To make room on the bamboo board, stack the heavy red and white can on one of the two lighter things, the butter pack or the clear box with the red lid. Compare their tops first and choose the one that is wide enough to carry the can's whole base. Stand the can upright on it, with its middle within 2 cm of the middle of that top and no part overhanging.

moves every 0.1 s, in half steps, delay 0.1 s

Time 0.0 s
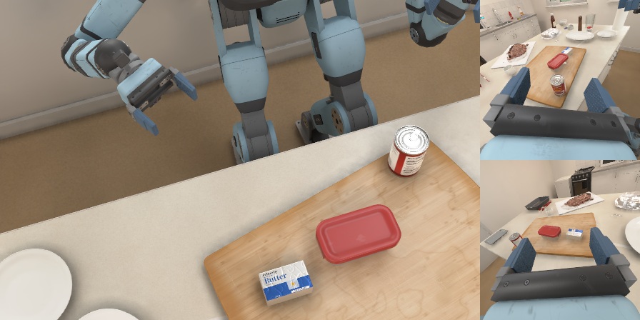C559 R454737418570508429429506430094e378800512 L593735470444514418425533557094e611824538

hold
R516506503501498503500
R542514507504496506500
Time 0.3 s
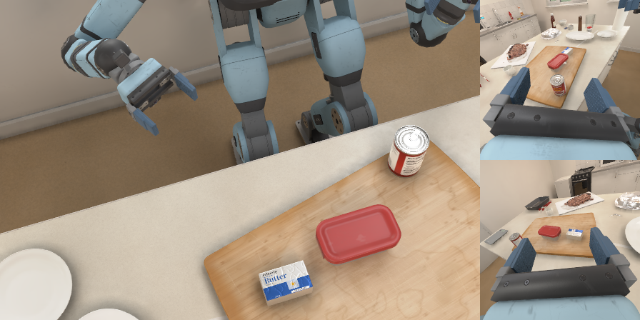C559 R455738418571508430429506429094e378800512 L593735470444514418425533557094e611824538

R568522512505492510500
R590528515506490513500
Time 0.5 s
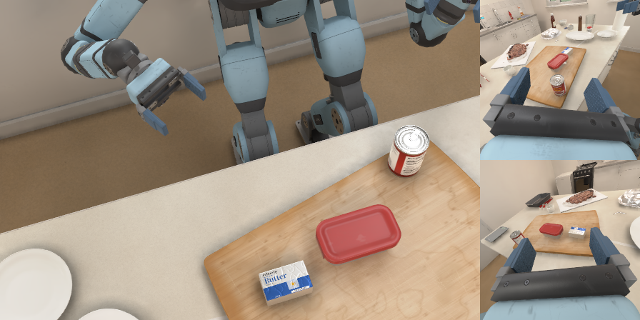C559 R462740420572512432431505428094e378799508 L593735470444514418425533557094e611824538

R600532516508490515500
R602532516508488515500
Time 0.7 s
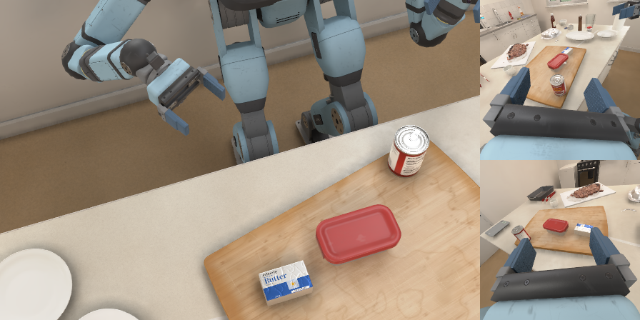C559 R473744421574518435434503425094e381799502 L593735470444514418425533557094e611824538

R601534518508488515500
R599534518508488515500
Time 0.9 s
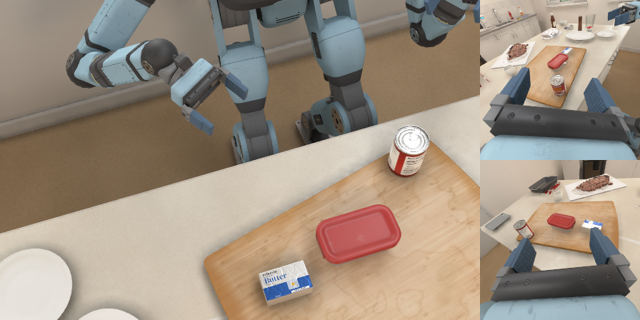C559 R484748423575524439437502423094e386800495 L593735470444514418425533557094e611824538

R599534518508488513500
R600534516510488514500
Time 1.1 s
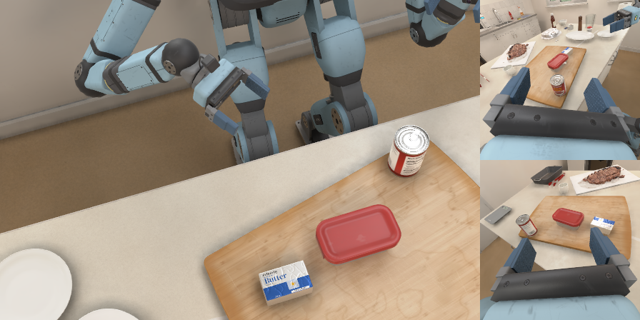C559 R495752425577530443440501420094e392801489 L593735470444514418425533557094e611824538

R600534516510488516500
R600536516508488515500
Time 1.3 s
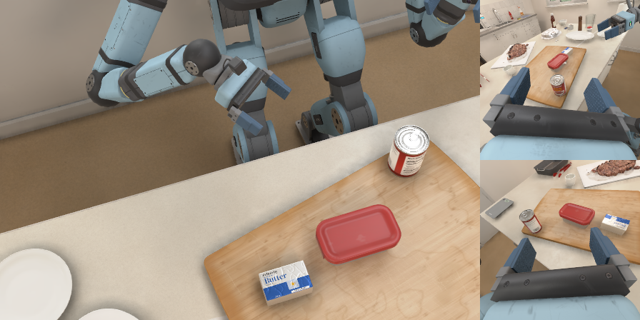C559 R506755427577537448444500417094e401803482 L593735470444514418425533557094e611824538

R600536516508488515500
R601536514508488515500
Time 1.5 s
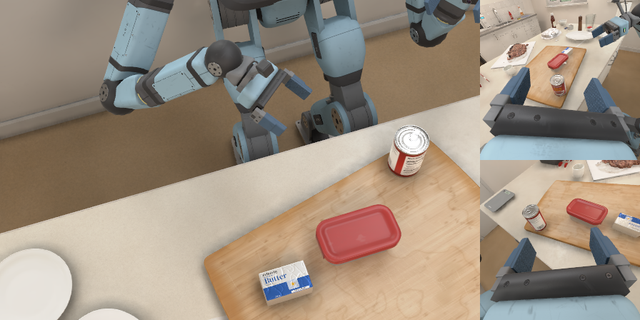C559 R518759429577542452447499415094e410804477 L593735470444514418425533557094e611824538

R599536513508490515500
R597538513508490515500
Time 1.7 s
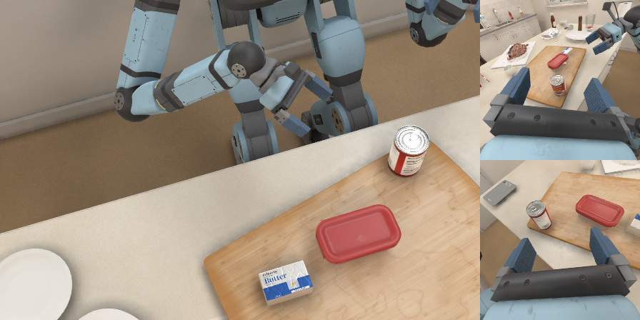C559 R529764430576548456451499413094e420805472 L593735470444514418425533557094e611824538

R597538511508488513500
R598540509508488513500
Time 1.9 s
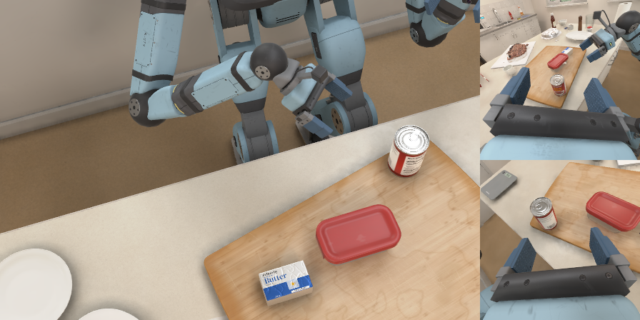C559 R537767431575552460454499411094e424805470 L593735470444514418425533557094e611824538

R590542506508490515500
R581540503508490513500
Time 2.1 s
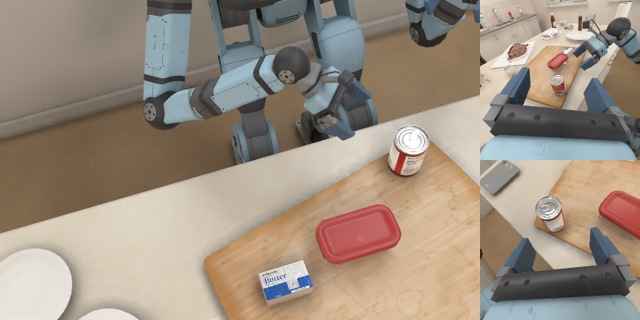C559 R550773432573559466458499409094e437805466 L593735470444514418425533557094e611824538

R563534500507492511500
R546526496504494508500
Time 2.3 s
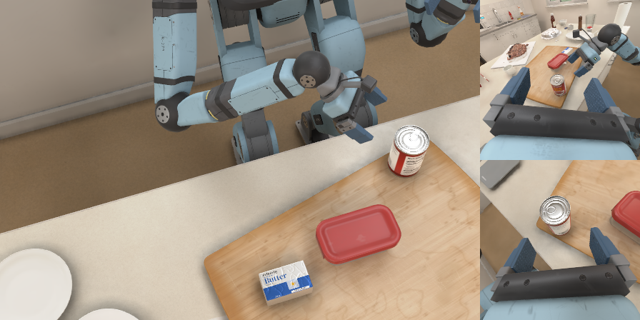C559 R558777432572563470461500408094e444804464 L593735470444514418425533557094e611824538

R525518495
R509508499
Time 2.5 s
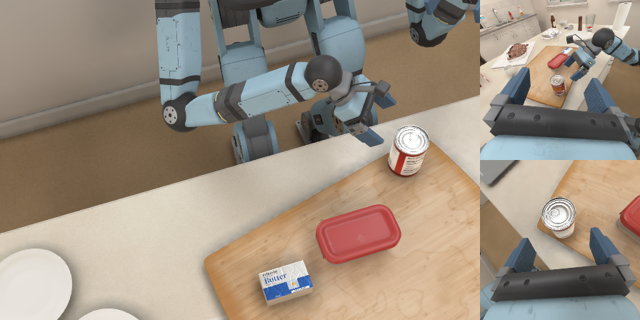C559 R561779432571564471463500407094e446803464 L593735470444514418425533557094e611824538

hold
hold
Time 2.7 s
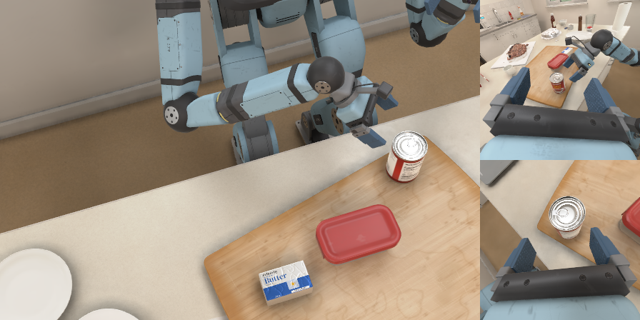C559 R561779432571564471463500407094e446804464 L593735470444514418425533557094e611824538

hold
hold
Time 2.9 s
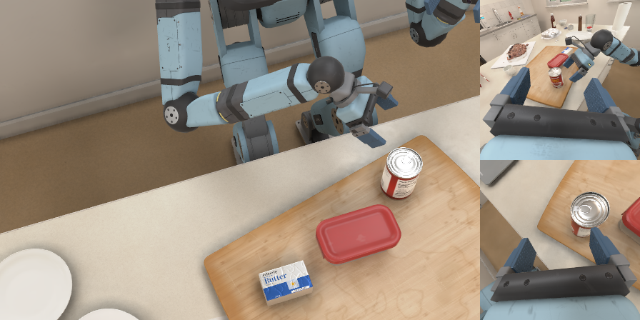C559 R561779432571564471463500407094e446804464 L593735470444514418425533557094e611824538

R516518471500502500500
R533538445500504500500e527502502
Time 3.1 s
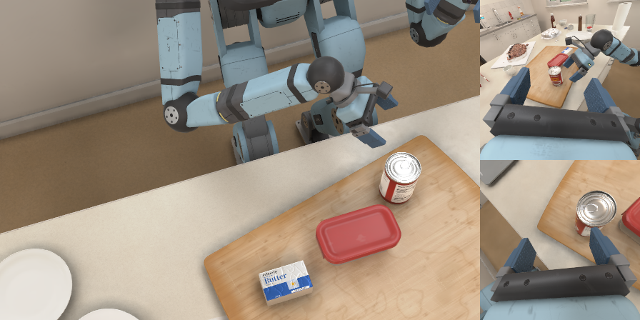C559 R562780429571564471462500407094e447804464 L593735470444514418425533557094e611824538

R548550448500504500500
R553552467
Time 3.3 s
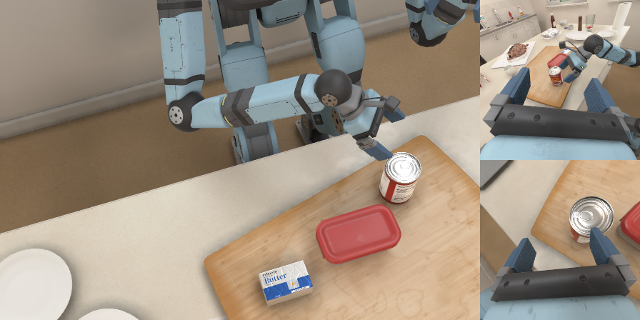C559 R566784425570564470461500408094e449804464 L593735470444514418425533557094e611824538

R503502497
hold
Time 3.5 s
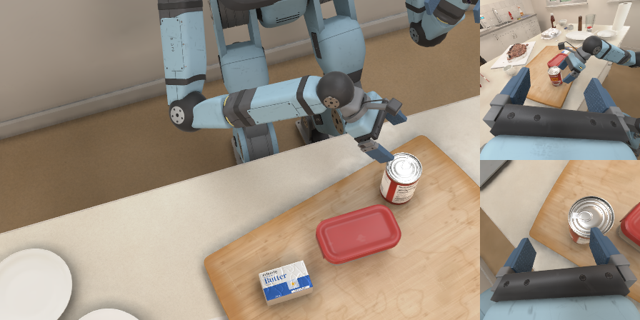C559 R566784425570564469461499408094e450804464 L593735470444514418425533557094e610824538

hold
hold
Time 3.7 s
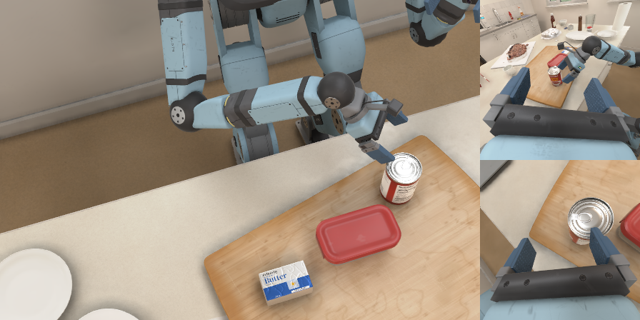C559 R566784424570564469460500408094e450804464 L593735470444514418425533557094e611824538

hold
R485488495500504500500
R471476484500508500500
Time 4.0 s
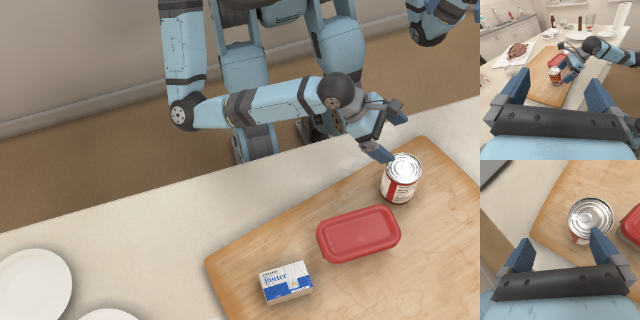C559 R565784424570564469460500408094e450804464 L593735470444514418425533557094e610824538

R473488462500510500500
R484508444502512501500
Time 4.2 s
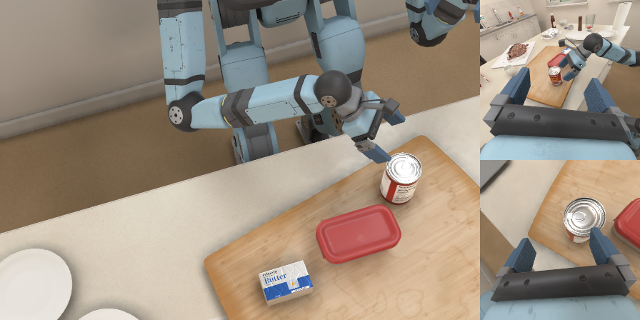C559 R562781422569564467457499410094e448803463 L593735470444514418425533557094e611824538

R508530444502512501500
R529542457500510500500
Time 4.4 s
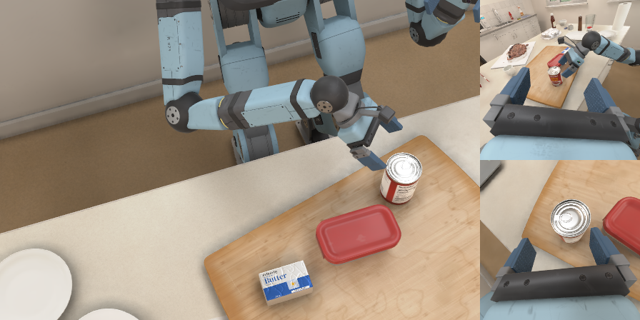C559 R561783415567565464453500412094e449802463 L593735470444514418425533557094e611824538

R535540469
R535534478
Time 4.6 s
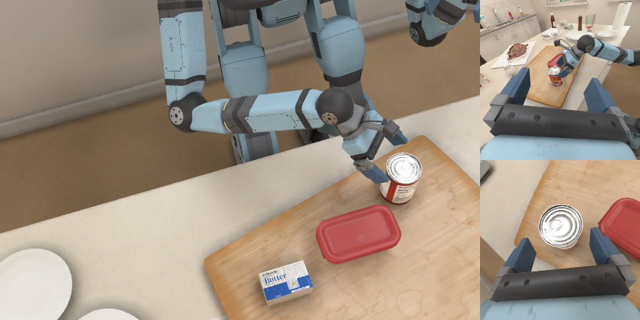C559 R565788411566565462450500413094e452802463 L593735470444514418425533557094e610824538

R526524485
R516516490
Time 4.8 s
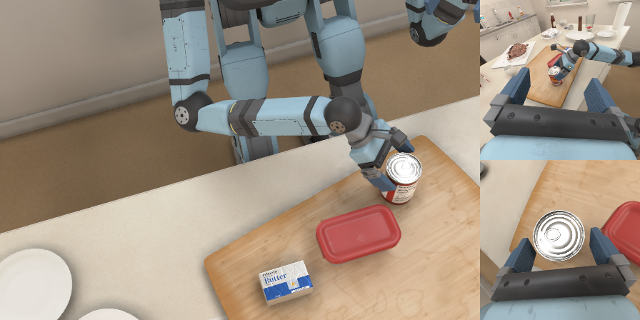C559 R568791409566565462450500413094e455802463 L593735470444514418425533557094e610824538

R509508497
hold
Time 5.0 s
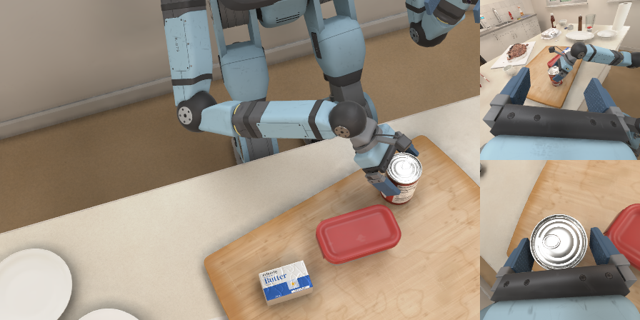C559 R570793408566565462450500413094e455802463 L593735470444514418425533557094e610824538

hold
hold
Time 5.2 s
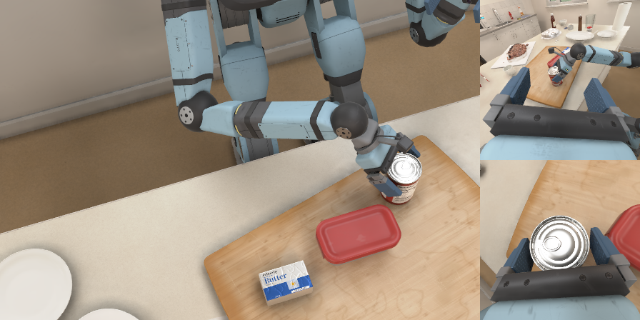C559 R570793408566565462450500413094e456802463 L593735470444514418425533557094e611824538

R498500499500500500460
R500500500500500500460
R500500500500500500460
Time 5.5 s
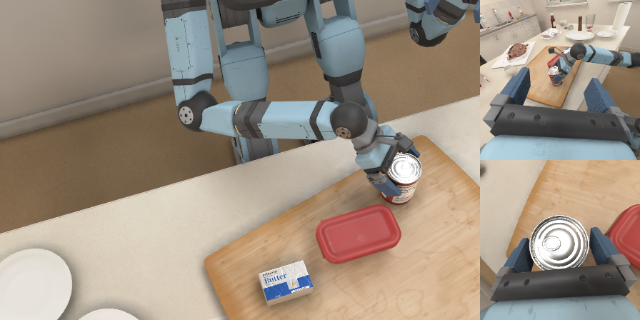C559 R570793408566565462450500413088e455802463 L593735470444514418425533557094e611824538

R500500500500500500460
R500500500500500500490
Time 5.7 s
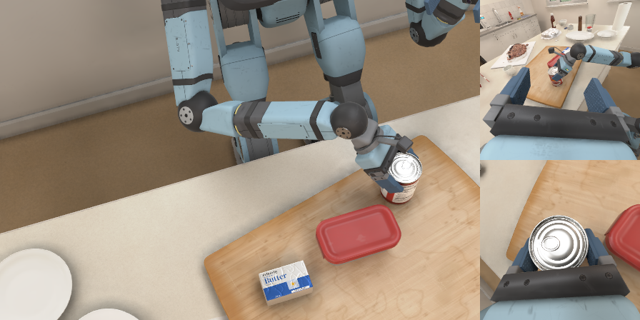C559 R570793408566565462450500413074e455802463 L593735470444514418425533557094e611824538

R500500500500500500490
R500490500500500500490
R500472500
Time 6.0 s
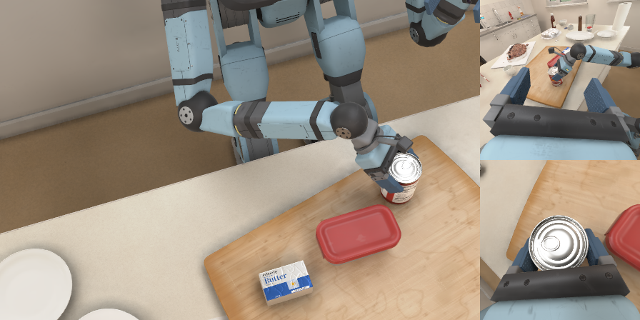C559 R570793408566565462450500413074e455802463 L593735470444514418425533557094e611824538

R497446497498502499500
R492424493498508499500
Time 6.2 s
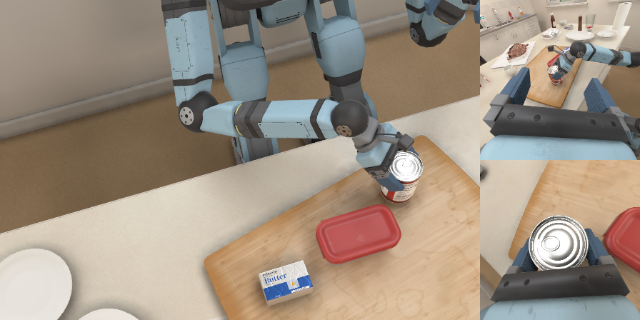C559 R570787407566565461449500414074e456800461 L593735470444514418425533557094e611824538

R485414482500512500500e516472476
R474412469501514498500
